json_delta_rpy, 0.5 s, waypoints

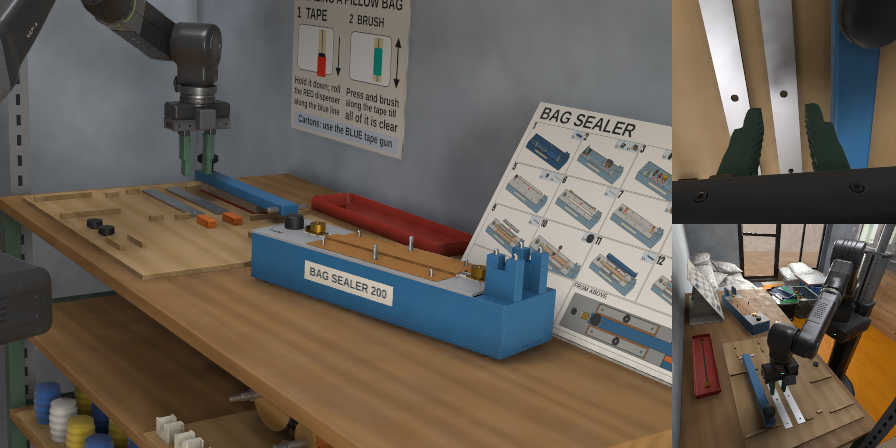R 713 223 72, 0 1 -100, 96 -27 0, 31. Base. Camera -607 -1275 461, 73 64 -24, 67 -75 4

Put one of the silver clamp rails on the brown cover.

{"arm": {"position": {"x": -0.4, "y": -0.2, "z": -49.6}}, "base": {"forward": 0.1, "left": 0.0, "turn_left": 0.0}}
